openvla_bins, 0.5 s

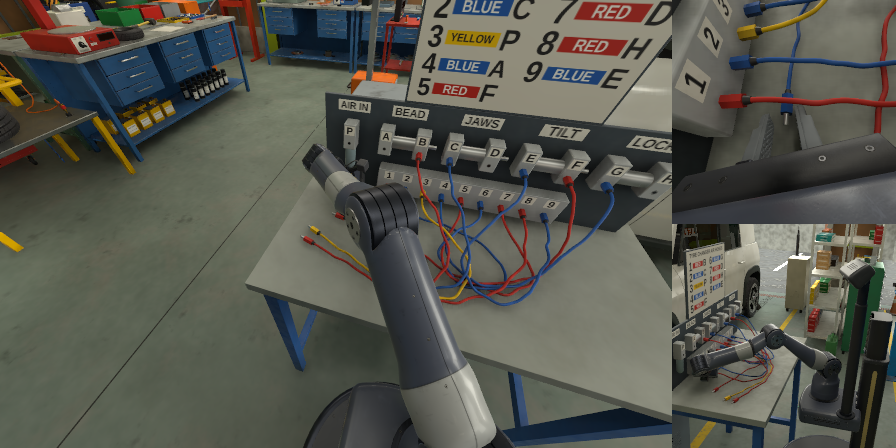R 125 -63 765, 77 48 42, -8 72 -68, 30. Base. Camera 531, 0 -69 -73

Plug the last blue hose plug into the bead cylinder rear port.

136 130 127 128 128 128 69 128 128 128
